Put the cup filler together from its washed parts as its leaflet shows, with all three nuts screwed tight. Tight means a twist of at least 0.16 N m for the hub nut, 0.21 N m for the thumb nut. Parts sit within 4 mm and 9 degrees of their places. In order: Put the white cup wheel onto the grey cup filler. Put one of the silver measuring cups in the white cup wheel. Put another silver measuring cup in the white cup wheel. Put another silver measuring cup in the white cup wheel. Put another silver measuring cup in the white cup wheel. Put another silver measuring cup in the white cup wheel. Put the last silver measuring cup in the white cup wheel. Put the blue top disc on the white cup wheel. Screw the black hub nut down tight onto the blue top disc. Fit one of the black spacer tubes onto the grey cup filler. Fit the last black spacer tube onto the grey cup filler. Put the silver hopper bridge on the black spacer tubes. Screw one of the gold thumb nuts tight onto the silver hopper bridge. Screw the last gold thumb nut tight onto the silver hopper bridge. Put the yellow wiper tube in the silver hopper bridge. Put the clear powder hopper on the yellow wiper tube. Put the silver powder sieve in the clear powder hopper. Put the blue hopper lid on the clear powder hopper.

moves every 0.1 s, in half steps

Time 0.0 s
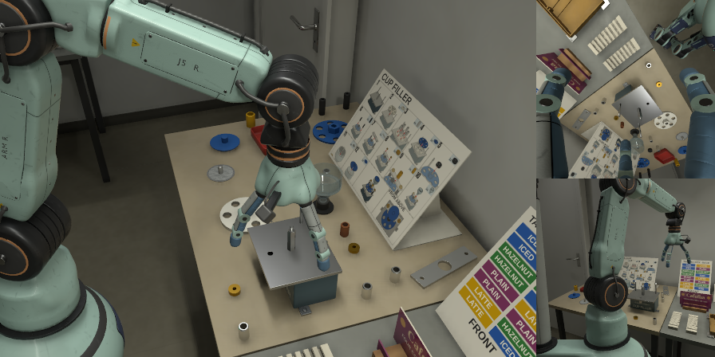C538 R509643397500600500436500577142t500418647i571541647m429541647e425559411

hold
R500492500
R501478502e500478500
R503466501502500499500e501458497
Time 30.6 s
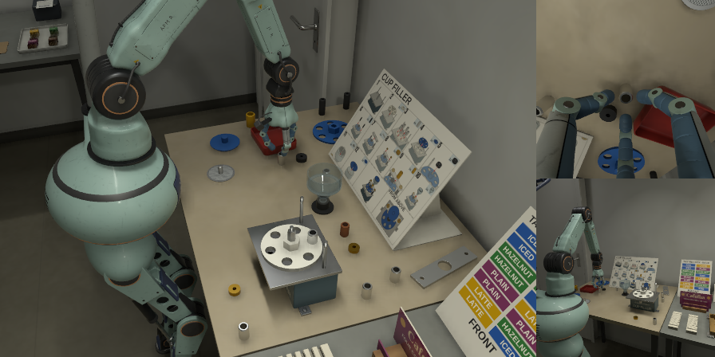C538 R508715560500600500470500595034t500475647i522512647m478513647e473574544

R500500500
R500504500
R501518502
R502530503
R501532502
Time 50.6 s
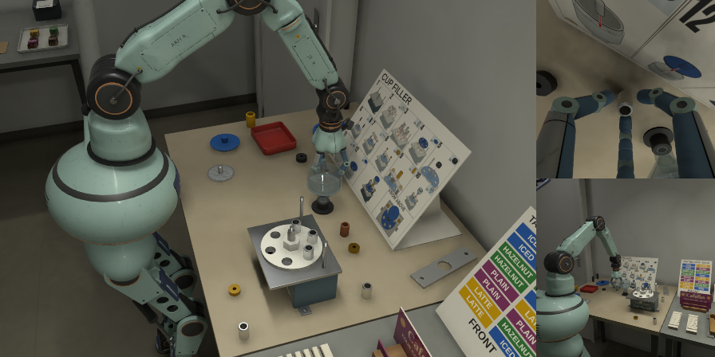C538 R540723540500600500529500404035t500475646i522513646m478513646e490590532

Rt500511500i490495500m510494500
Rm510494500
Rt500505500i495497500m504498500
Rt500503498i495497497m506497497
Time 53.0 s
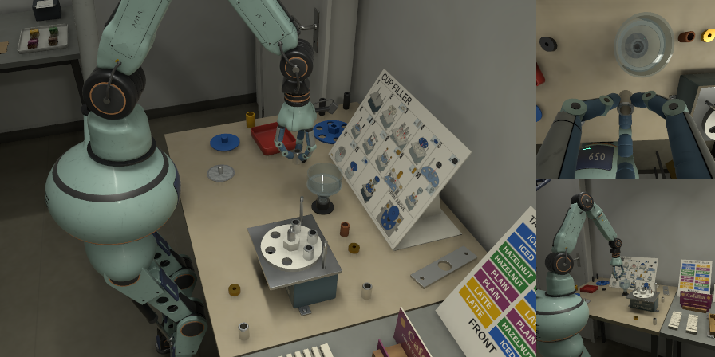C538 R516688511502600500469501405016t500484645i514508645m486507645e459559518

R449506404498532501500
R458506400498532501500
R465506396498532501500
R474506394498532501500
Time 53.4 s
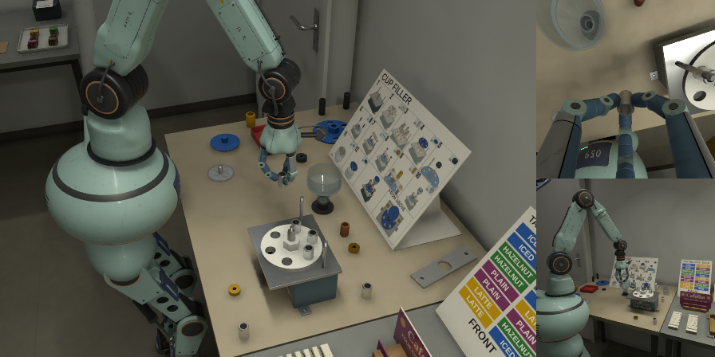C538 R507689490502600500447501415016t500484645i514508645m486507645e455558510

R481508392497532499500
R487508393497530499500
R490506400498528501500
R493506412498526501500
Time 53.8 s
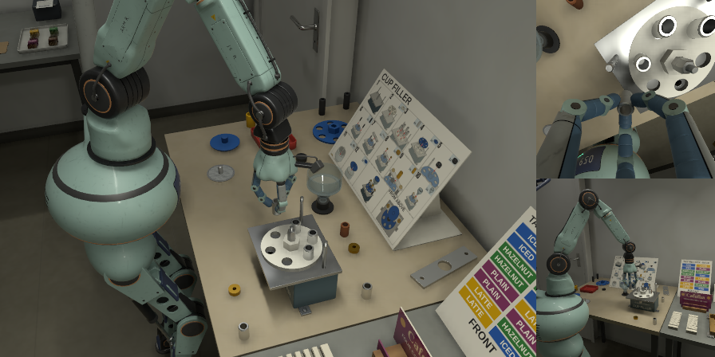C538 R504690467502600500429501429016t500484645i514508645m486507645e457560500

R495508429497520499500
R497512449497514499500
R497516468t500512494i486492492m514491492
R499512484498502501500
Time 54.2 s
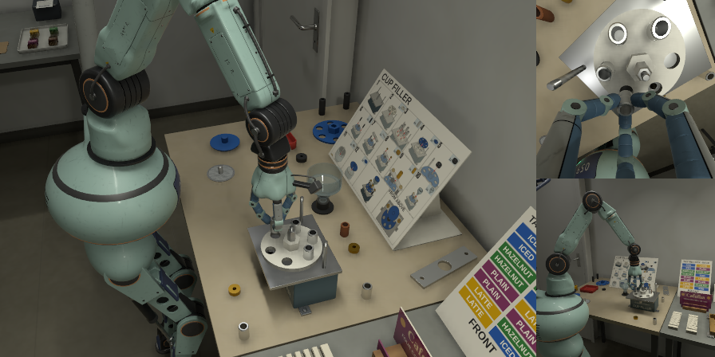C538 R503693457502600499423501436016t500484645i514508645m486507646e459563493

hold
hold
hold
R501508502
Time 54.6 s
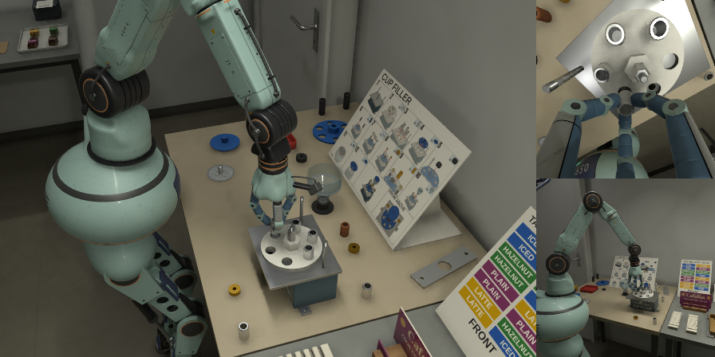C538 R504693457501600498423500436016t500484645i514508645m486507646e459563493

R501514502503500501500
R501514502
R502508499
R500508500
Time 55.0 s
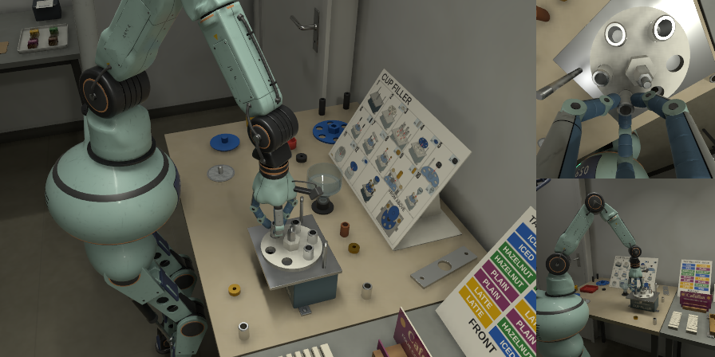C538 R504696457501600500423501436016t500484645i514508645m486507646e461565492

R500510500
R500514500
R500514500
R500508500
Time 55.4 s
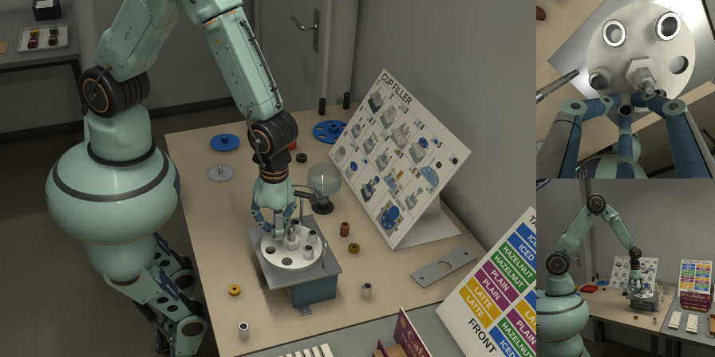C538 R504698457501600500423501436016t500484645i514508645m486507646e462566491

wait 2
Rt500509495i489494494m511493494
Rt500503498i496498498m504498498
Rt500499500i501500500m499500500
Rt500497500i503501500m497502500
Rt500496500i504502500m496502500
hold
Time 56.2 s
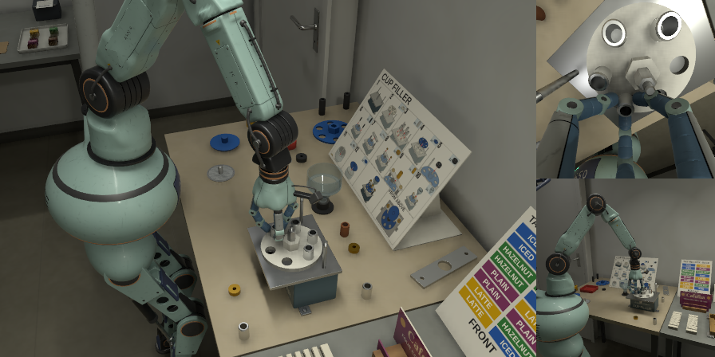C538 R504699457501600500423501436023t500480645i517509645m483509646e462566491

Rm497502500
Rt500498501i502501501
Rt500497501i502501501m498502501
Ri502502501
hold
Rm499501500
hold
R500498500t500498500i502501500m498501500
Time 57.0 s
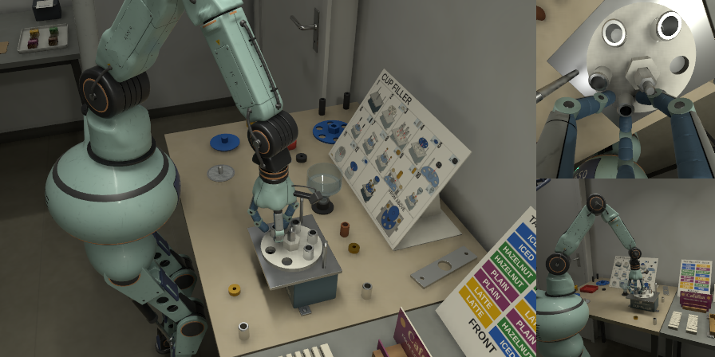C538 R504699457501600500423501436032t500476646i521512646m479512646e462566491

R500482500
R503462501
R509438496500504500500
R517422493501508502500
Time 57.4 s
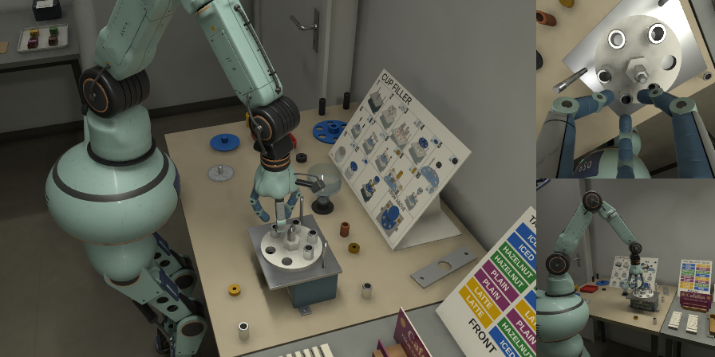C538 R505691457501600500423501437035t500475646i522513647m478513647e458563493

R533412485501512502500
R553414478500514500500
R575432468500514500500
R588462462501514502500
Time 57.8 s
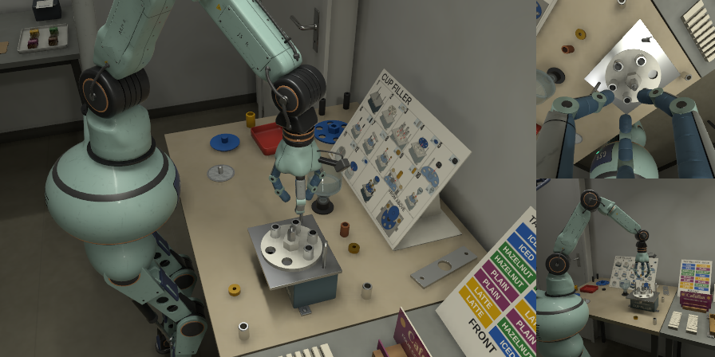C538 R518672451501600500416501445035t500475646i522513647m478513647e457561495

R594500460501514502500
R594532460500514500500
R583560462499514498500
R572578467499514498500
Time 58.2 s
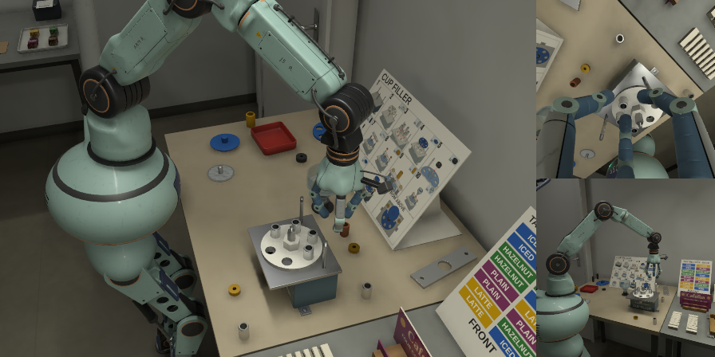C538 R537680443500600500411500455035t500475646i522513647m478513647e471574487

R564590473499514498500
R556594476499514498500
R552596477499514498500
R547594480499514498500
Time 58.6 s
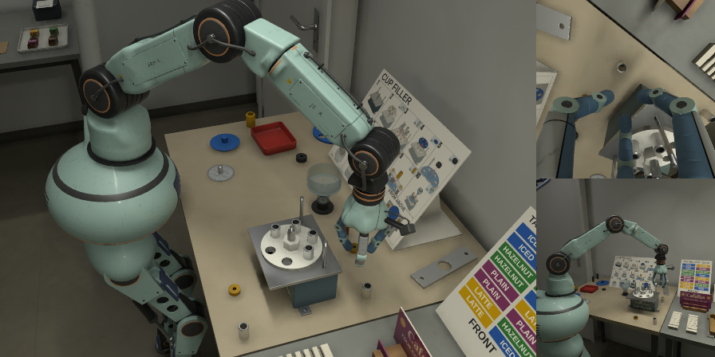C538 R549700438499600500407499464035t500475646i522513647m478513647e483592480

R536584485499512498500
R524572489501510497500
R514556493
R508540497499502498500
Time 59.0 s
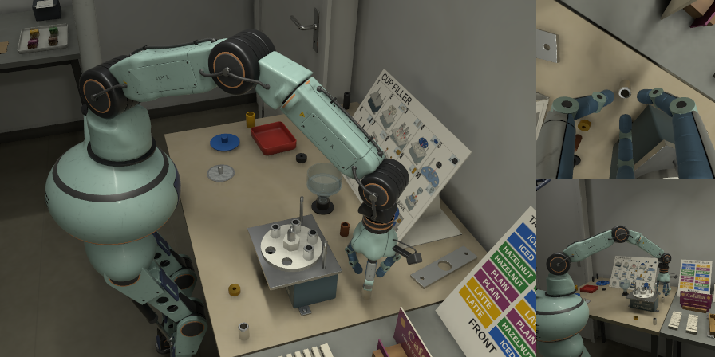C538 R554714436500600501405500470035t500475646i522513647m478513647e489607476

R503522501
hold
hold
hold
R500518500
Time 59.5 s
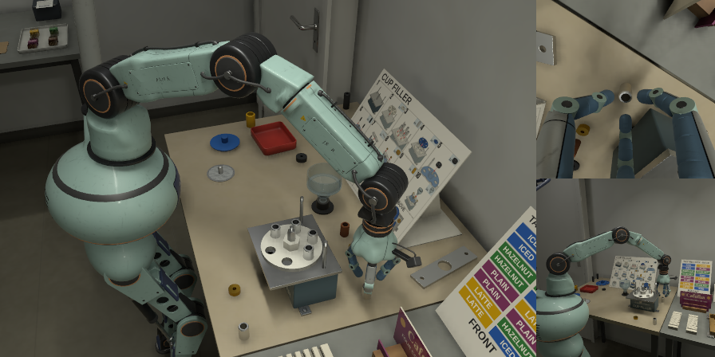C538 R554715436500600500405500470035t500475646i522513647m478513647e490608476

R500534500
R500536500
R500528500
R500518500
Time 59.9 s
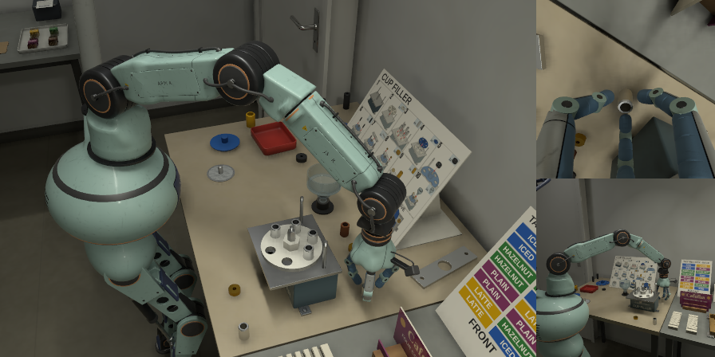C538 R554722436500600500405500470035t500475646i522513647m478513647e491613475

hold
hold
Rt500505500i495497500m505497500
Rt500511500i490494500m511494500
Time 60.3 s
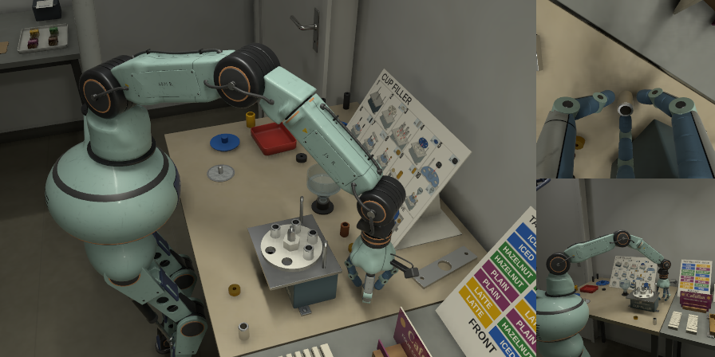C538 R554723436500600500405500470034t500475646i522512647m479512647e492613475

Rt500511500i490494500
Rt500501500i498499499m502499499
Rt500504498i493496496m507496496
Rt500510495i486492492m514492492
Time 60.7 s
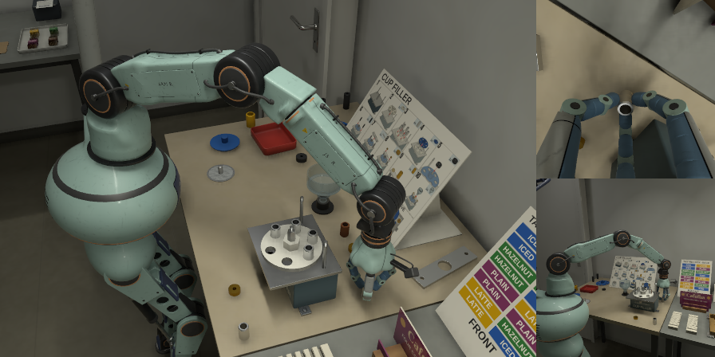C538 R554723436500600500405500470018t500483646i515508646m486508646e492613475

Rt500513494i483490490m518490490
hold
Rt500512494m516491491
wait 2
R500482500
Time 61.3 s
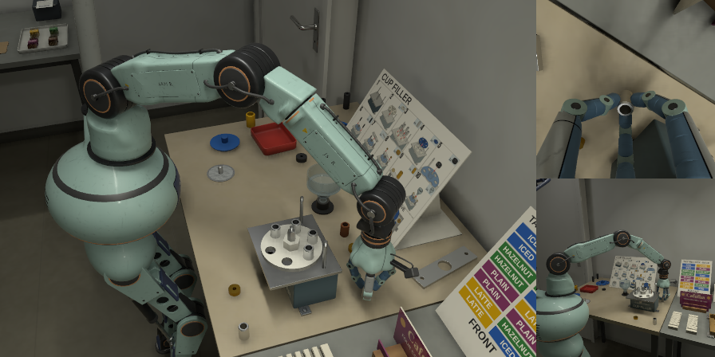C538 R554723436500600500405500470016t500484646i514508646m487507646e492613475

R498460501500498500500
R494438502500494500500
R490422500500490500500
R478410500500488500500
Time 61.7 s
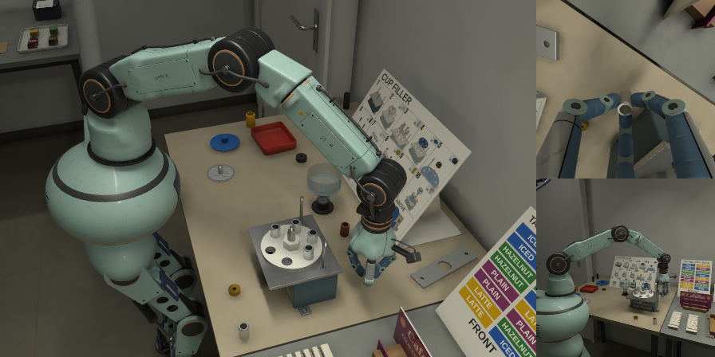C538 R553711436501600500406500466016t500484646i514508646m487507646e489604476

R468400503500486500500
R458402502500486500500
R452404501500486500500
R448404502500486500500
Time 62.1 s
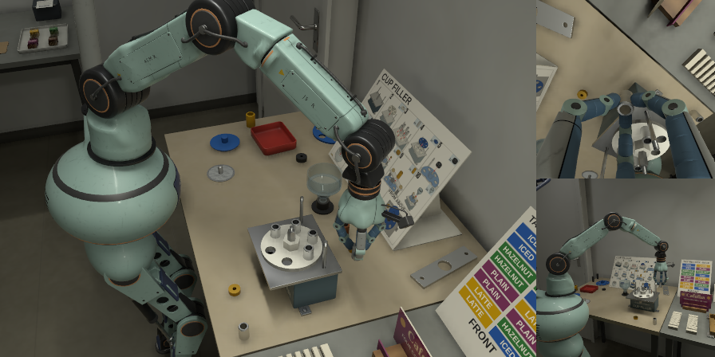C538 R544689436502600499410501456016t500484646i514508646m487507646e479586480

R446408503500486500500
R436418503502486499500
R425434503502486499500
R412476502501486502500
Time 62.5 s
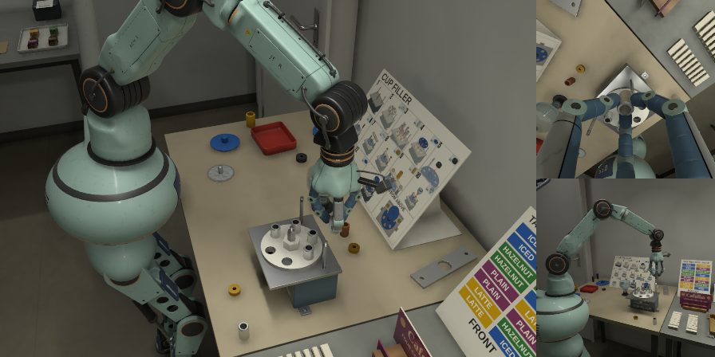C538 R531672437504600500415503447016t500484646i514508646m487507646e466571485

R406520501501486502500
R418552501500488500500
R435566501500488500500
R458570502500488500500
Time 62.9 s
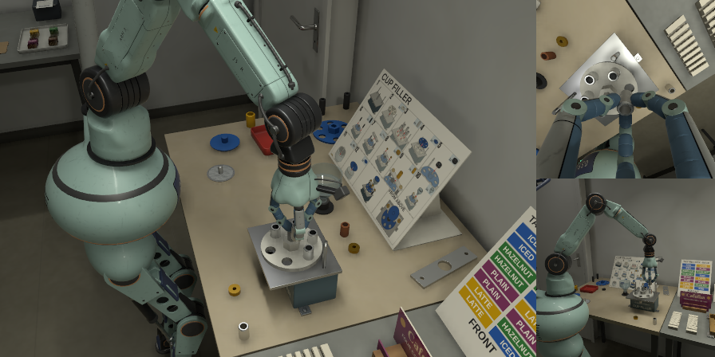C538 R513680437504600500421503439016t500484646i514508646m487507646e459566486

R478566500500490500500
R491552501
R497538499
R500518500
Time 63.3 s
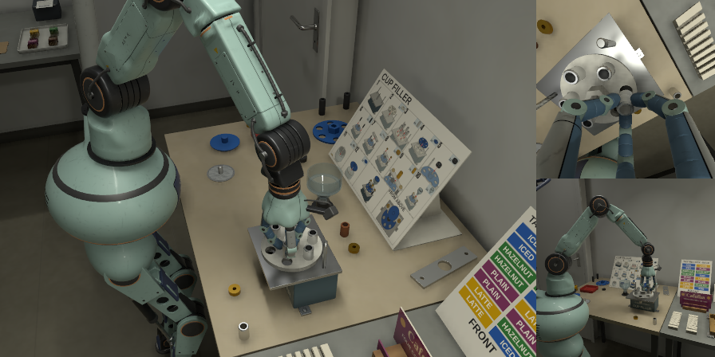C538 R510692437504600500424503436016t500484646i514508646m487507646e462570482

hold
hold
R498508501501498502500
R498516501
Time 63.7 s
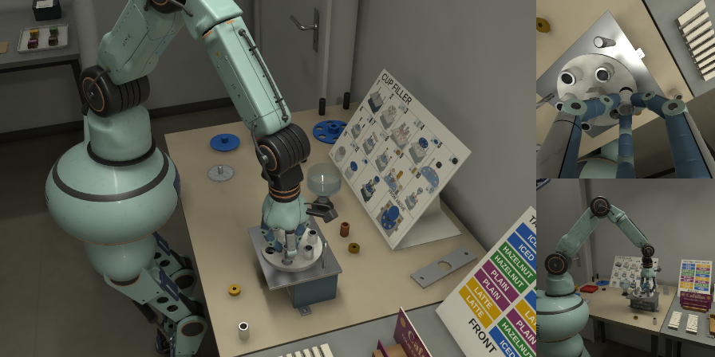C538 R510693438503600501424503435016t500484646i514508646m487507646e463570482

R500516500503500501500
R500508500
R499508498
R500510500i484492492
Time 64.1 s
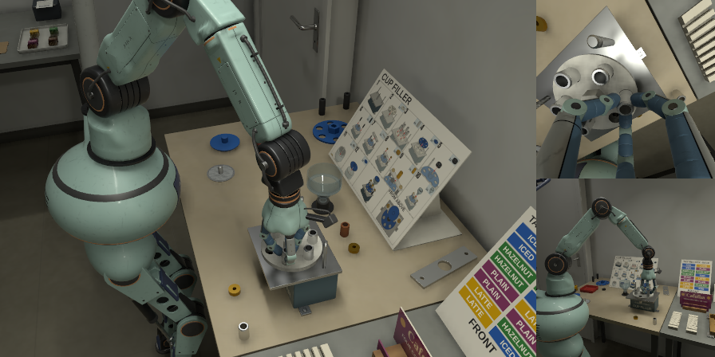C538 R510696438503600502424504435016t500484646i514508646m487507646e464572480

R500514500
R500514500
R500508500
hold
R500502500
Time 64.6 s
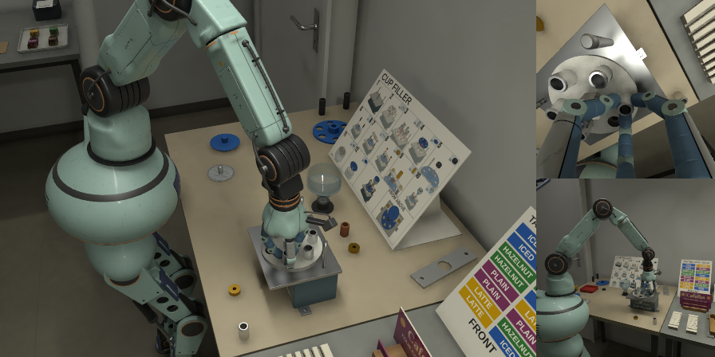C538 R510698438503600502424504435017t500483646i514508646m486508646e465573480

hold
Rt500509496i488494494m512493494
Rt500503499i496498498m504498498
Rt500499500i501500500m499501500
Rt500497500i503502500m497502500
Rt500496500i504502500m496502500
hold
Rm497502500
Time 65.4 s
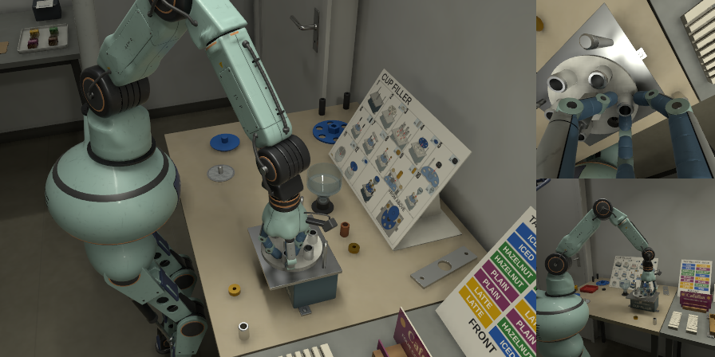C538 R510698438503600502424504435026t500479646i518510646m482510646e465573479

Rt500498500i502501500
hold
Rm499501500
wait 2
R499482498
R497462495
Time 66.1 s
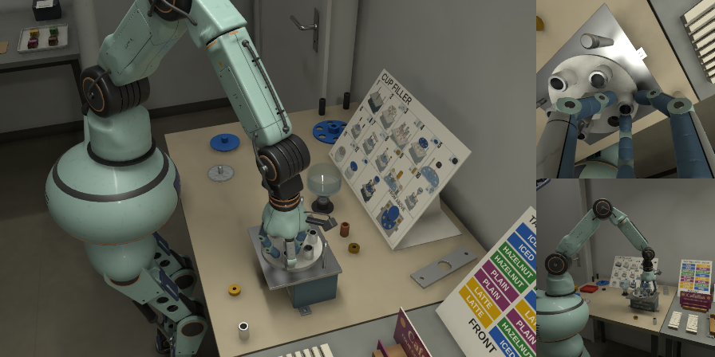C538 R510697437503600502424504435029t500477646i520511646m480511646e464572480

R487444485498508501500
R475442471498516501500
R457470447499520503500
R444510429499522503500t500497500i502502500m498501500
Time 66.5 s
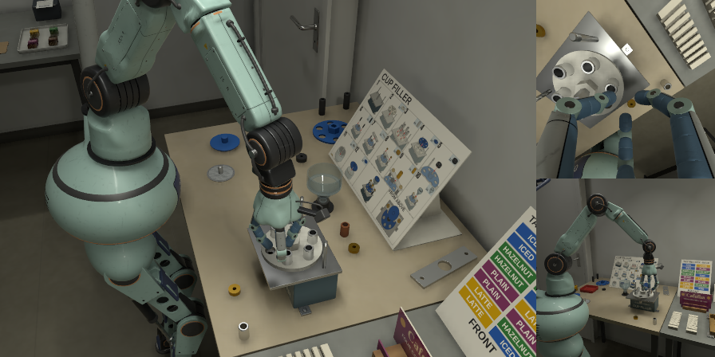C538 R504687431503600501418503443029t500477646i520511646m480511646e458568480

R442542426499524503500
R445558431499524503500
R451570439499524503500
R459576451498522501500
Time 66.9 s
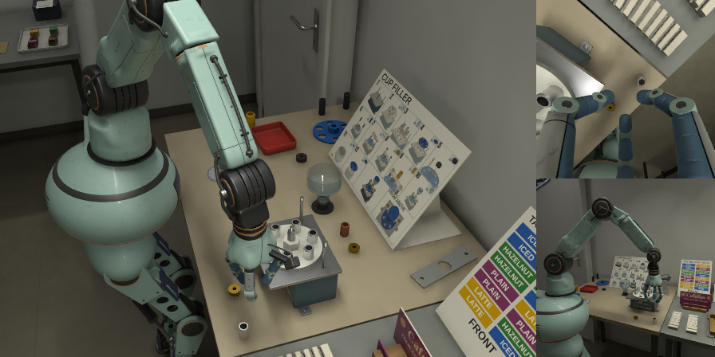C538 R492699416501600501409501459034t500475646i522513646m479512646e458575468

R472572466498518501500
R482566478498514501500
R492552488498510501500
R497538495
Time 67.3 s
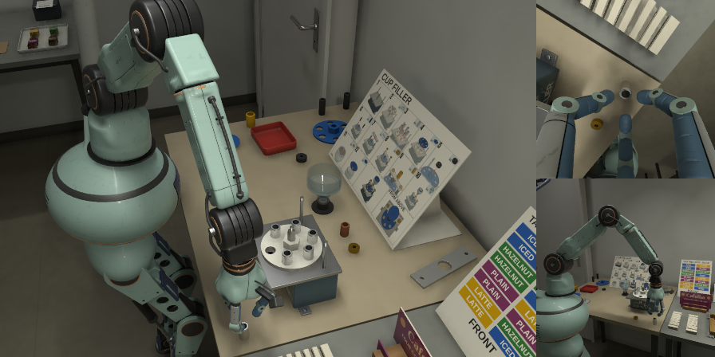C538 R487713410500600501405500470034t500475646i522513646m479512646e459584459

R499518498
R500506500
hold
hold
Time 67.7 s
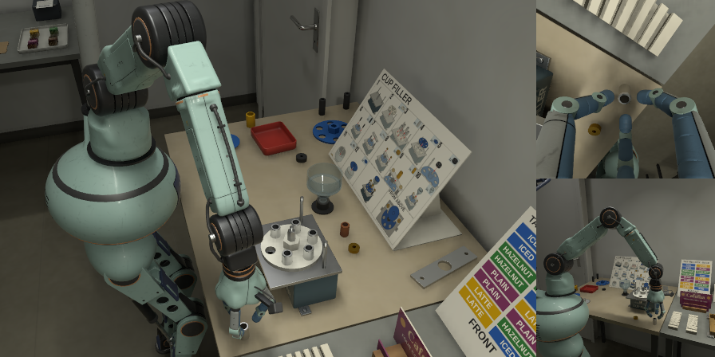C538 R487715410500600500405500470034t500475646i522513646m479512646e460585458

R499516503
R499532506500502500500
R499536506
R498528501
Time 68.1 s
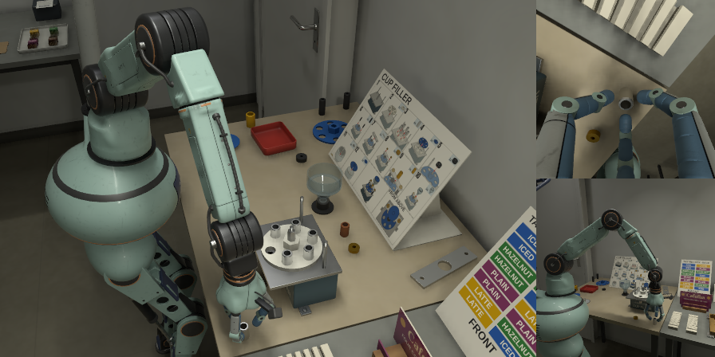C538 R487721411500600500404500471034t500475646i522513646m479512646e461588457

R500516500
hold
R500500500
Rt500505500i496497500m504498500
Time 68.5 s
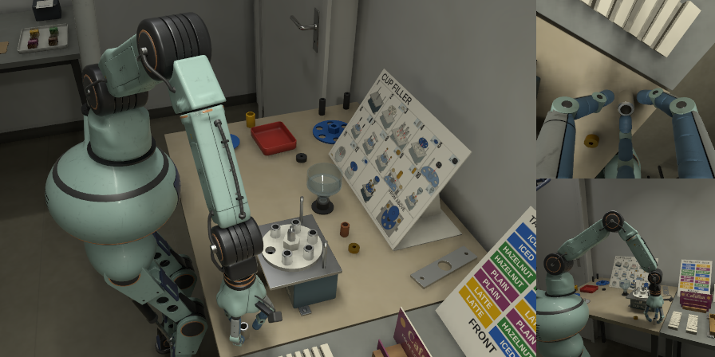C538 R487723411500600500404500471034t500475646i522513646m479512646e462590456

Rt500511500i491494500m510495500
Rt500511500i491494500m510495500
Rt500501500i499499500m501499500
Rt500504497i493496496m506496496
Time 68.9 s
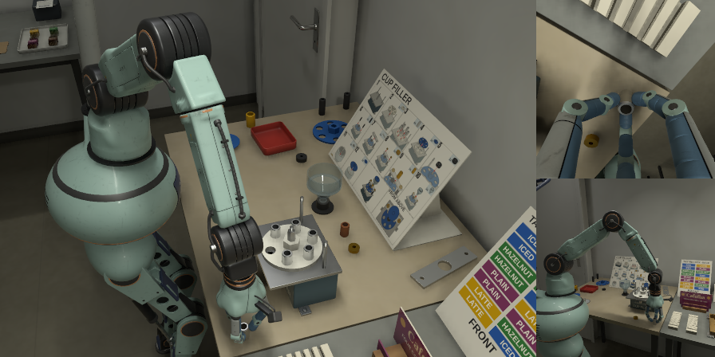C538 R487723411500600500404500471020t500482647i516509647m485509647e462590456

Rt500510495i487493492m513492492
Rt500514494i483490490m517490490
Ri484491491m516491491
Rt500512494
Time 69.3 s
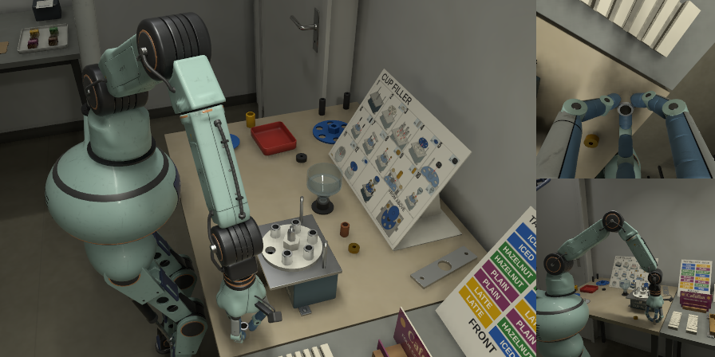C538 R487723411500600500404500471016t500484646i514508645m486508645e462590456

hold
hold
R501482502498498501500
R502462503500496500500
R504440509500486500500
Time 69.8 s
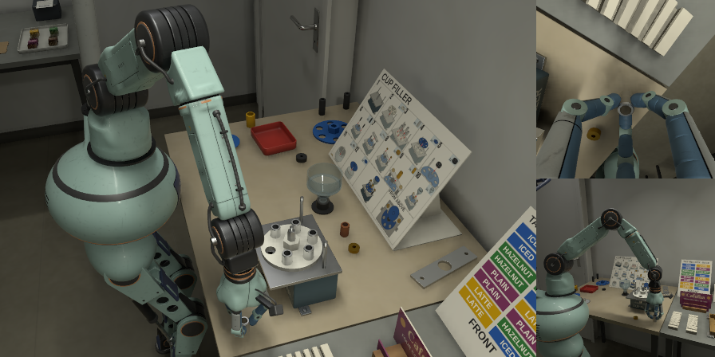C538 R487717411500600500405500468016t500484646i514508645m486508645e461587458

R505426518500478500500
R513416533500472500500
R520414550502468499500
R526426567502466499500
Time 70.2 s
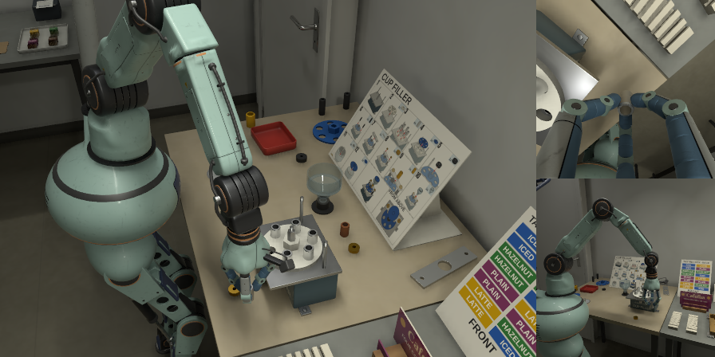C538 R490701418501600500413501451016t500484646i514508645m486508645e458575468

R531440581502466499500
R534456586503468501500
R535468583503470501500
R530484572502474499500
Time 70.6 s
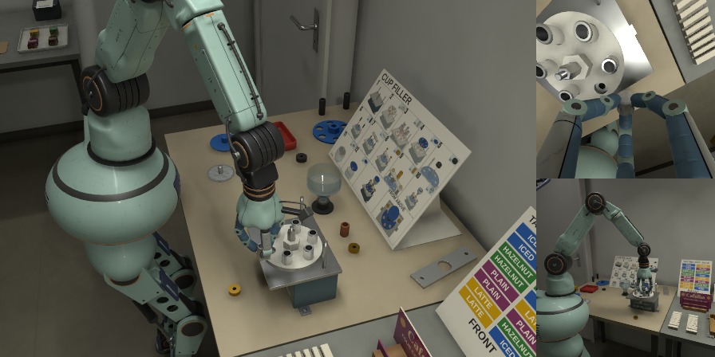C538 R498690438501600500429501429016t500484646i514508645m486508645e457566482

R526496562502478499500
R517510542503486501500
R510520522
R504516509
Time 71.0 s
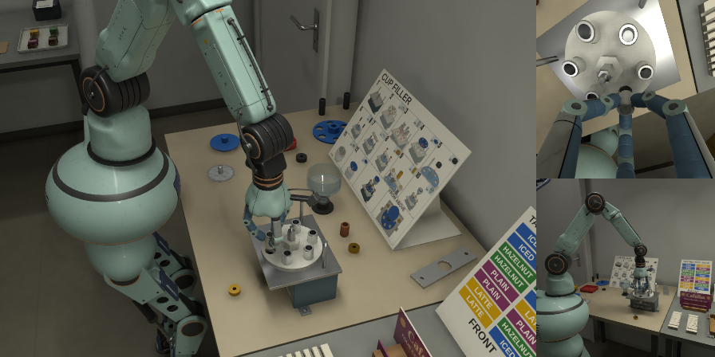C538 R501693446501600501436502423016t500484646i514508645m486508645e458565486

hold
hold
hold
R500508500i486491492m516492491
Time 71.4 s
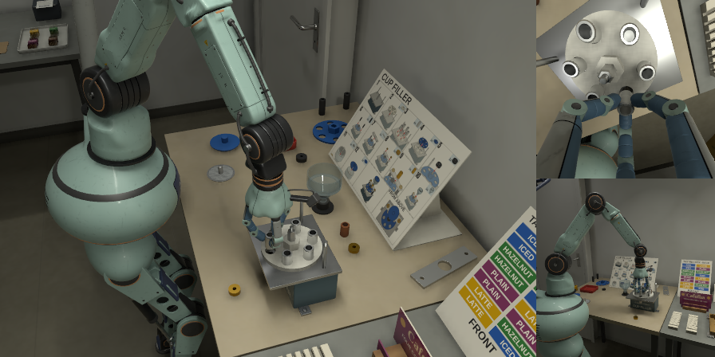C538 R501693446501600502436502423016t500484646i514508645m486508645e459565486

R500514500
R500514500
R500510500
R500508500
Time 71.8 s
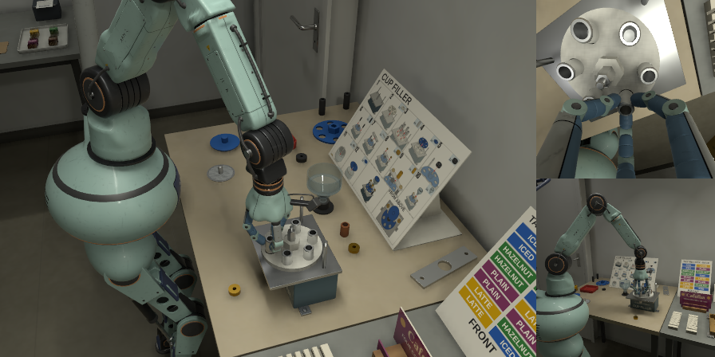C538 R501696446501600502436502423016t500484645i514508645m486508645e460567485

R500510500
R499512498
R499514498
R500510500
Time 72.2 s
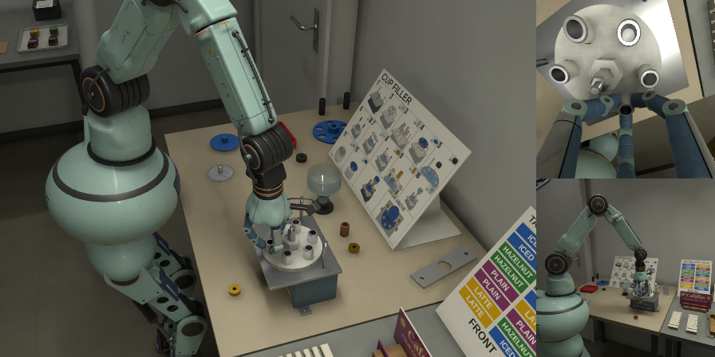C538 R501698446501600502436502423016t500485645i514508645m487508645e461568484

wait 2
Rt500509496i488494494m511493494
Rt500503498i496498498m504498498
Rt500499500i501500500m499501500
Rt500497500i503501500m498502500
Rt500496500i504502500m496502500
hold
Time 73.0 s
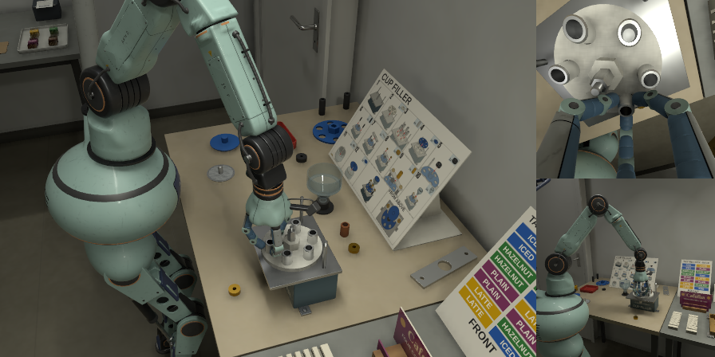C538 R501699446501600502436502423022t500482645i517509645m484510645e461568484

Rt500497500
Rt500497501i502501501m498501501
Rt500497501i502501501m498501501
Ri502501501m498501501
hold
Rt500499500i501501500
Rm499500500
R498498501
